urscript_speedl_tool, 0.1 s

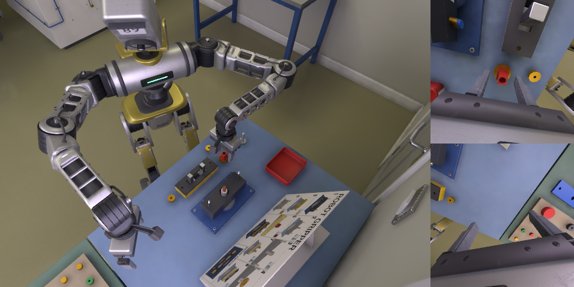R -211 772 227, 0 100 0, -1 0 -100, 110. L 38 921 610, 0 100 0, -73 0 68, 54. Base. Camera 965, 0 81 58, 100 0 0

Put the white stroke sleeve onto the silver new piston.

speedl(in_tool([0.000, 0.000, 0.000, 0.00, 0.00, 0.00]), a=5) # right
rq_move(0) # right
speedl(in_tool([0.008, -0.014, -0.222, 0.00, 0.00, 0.00]), a=5) # left
rq_move(173) # left
set_base([0.000, 0.000, 0.00])
